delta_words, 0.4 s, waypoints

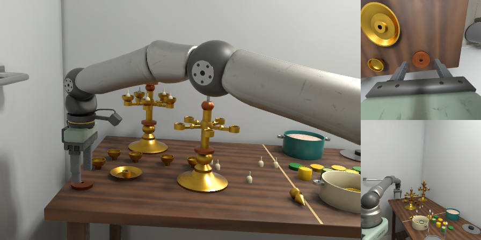R -231 334 808, 0 100 0, -6 0 -100, 72. Base. Camera 376, 1 23 97, 100 -5 0

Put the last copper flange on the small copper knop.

R down 27 B500500500
